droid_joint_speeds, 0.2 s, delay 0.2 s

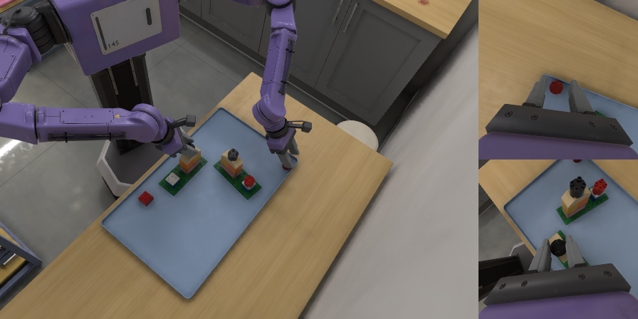R joints 101 43 71 113 86 51 -24, 477 -22 124, 14 53 -83, 97 -25 0, 31. L joints 100 35 60 86 45 74 69, 653 242 66, 47 25 -85, 47 -88 0, 43. Torso joints 781. Base. Camera 942 -298 1030, -34 36 -87, 59 80 10

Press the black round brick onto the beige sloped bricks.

[-0.07, -0.05, -0.04, -0.07, -0.02, -0.05, -0.01, 0.78, -0.02, -0.02, 0.01, -0.04, 0.02, -0.01, -0.02, 0.54, -0.001, 0.000, 0.000, 0.00]
